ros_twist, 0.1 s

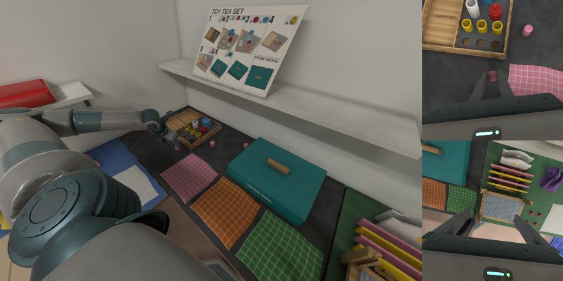R 409 -323 1147, 0 0 -100, 0 -100 0, 128. L 451 558 831, 41 8 -91, 19 -98 0, 28. Base. Head 38 42. Camera 118 52 1384, 58 46 -67, 62 -79 0

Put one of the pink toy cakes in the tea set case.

right_twist: {linear: {x: 0.003, y: 0.002, z: -0.001}, angular: {x: 0.00, y: 0.00, z: 0.00}}
right_gripper: {position: 0.128}
left_twist: {linear: {x: 0.144, y: 0.137, z: 0.008}, angular: {x: 0.03, y: -0.06, z: -0.22}}
left_gripper: {position: 0.025}
cmd_vel: {linear: {x: 0.000, y: 0.000}, angular: {z: 0.00}}
head: {pan: 0.00, tilt: 0.00}
